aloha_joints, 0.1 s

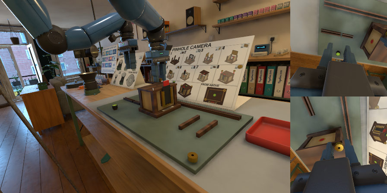R joints -33 42 43 0 -85 -55, 571 97 132, 0 0 -100, 100 -4 0, 30. L joints 4 16 97 0 -113 -2, 520 245 195, 0 0 -100, 3 -100 0, 30. Torso joints 821. Base. Camera 147 -376 240, 55 78 -28, 79 -60 -11
[0.065, 0.278, 1.700, -0.003, -1.981, -0.037, 0.32, -0.567, 0.729, 0.758, -0.001, -1.489, -0.962, 0.32, 0.821, 0.000, 0.000, 0.000]

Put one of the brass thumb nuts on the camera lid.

[0.065, 0.278, 1.701, -0.003, -1.981, -0.037, 0.32, -0.567, 0.728, 0.760, -0.001, -1.488, -0.962, 0.34, 0.821, 0.000, 0.000, 0.000]
